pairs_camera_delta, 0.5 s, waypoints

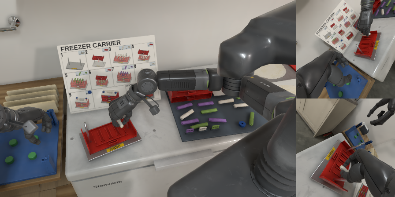R -108 98 917, -9 58 81, -89 31 -32, 4, tips 15 33 124, 16 59 125, 7 45 63, -10 42 56, -22 42 51. L -333 115 732, 0 72 70, -24 68 -70, 31, tips 15 -24 124, 23 -70 125, 6 -70 125, -10 -40 66, -21 -39 60. Base. Camera 782, 0 -72 -69

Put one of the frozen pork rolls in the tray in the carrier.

R: position x=+0 y=+25 z=+24 rotation rx=+0.1 ry=-0.1 rz=+0.2 grip=-4 thumb thumb_x=+1 thumb_y=+7 thumb_z=-2 index index_x=+1 index_y=-7 index_z=-3 middle middle_x=+0 middle_y=+0 middle_z=+0 ring ring_x=+0 ring_y=+0 ring_z=+0 little little_x=+1 little_y=-1 little_z=+0 | L: position x=+0 y=+0 z=+0 grip=+1 thumb thumb_x=+0 thumb_y=+0 thumb_z=+0 index index_x=+0 index_y=+0 index_z=+0 middle middle_x=+0 middle_y=+0 middle_z=+0 ring ring_x=+0 ring_y=+0 ring_z=-1 little little_x=+0 little_y=+0 little_z=+0 | base forward=+0 left=+0 turn_left=+0.0
